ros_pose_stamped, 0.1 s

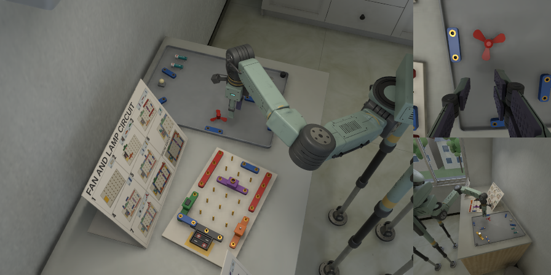R 690 15 92, 0 1 -100, -6 -100 -1, 34. Base. Camera 554 939 1227, 14 -56 -82, -96 -28 3
pose: {position: {x: 0.6899, y: 0.0151, z: 0.0915}, orientation: {x: -0.999, y: 0.032, z: 0.000, w: 0.003}}
gripper: {position: 0.0344}
base: {forward: 0.0000, left: 0.0000, turn_left: 0.000}

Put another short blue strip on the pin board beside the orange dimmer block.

pose: {position: {x: 0.6777, y: -0.0354, z: 0.0895}, orientation: {x: -1.000, y: 0.024, z: 0.000, w: -0.001}}
